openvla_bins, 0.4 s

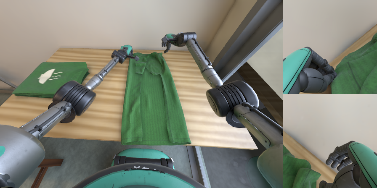R 162 -321 660, -14 24 96, -15 -97 22, 37, tips 15 21 124, 21 72 125, 4 73 125, -12 73 122, -27 75 109. L -83 -302 740, 8 6 100, -18 98 -4, 0, tips 15 -51 121, 22 -53 126, 4 -46 125, -12 -47 122, -28 -49 109. Base. Head 3 46. Camera 1248, -1 -57 -82

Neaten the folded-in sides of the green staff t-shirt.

139 141 102 97 132 119 98 128 128 128 128 128 128 128 128 128 128 128 128 128 128 128 128 128 128 128 128 128 0 128 128 128 128 128 128 128 128 128 128 128 128 128 128 128 128 128 128 128 128
